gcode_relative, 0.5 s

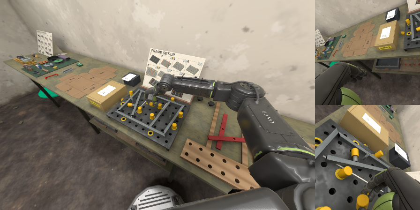R 586 -62 922, 5 -6 -100, 75 66 0, 17, tips 15 30 124, 23 64 126, 6 61 125, -11 42 56, -22 42 51. L 303 431 1178, 0 0 -100, -100 0 0, 96, tips 15 12 123, 21 -106 124, 4 -106 125, -13 -107 122, -28 -104 102. Base. Head -10 45. Camera 102 -12 1390, 70 -13 -71, -18 -98 0

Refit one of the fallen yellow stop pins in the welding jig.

T1 G91 G1 X-1.8 Y-3.2 Z3.0 A14.2 B12.2 C6.6 S2.2
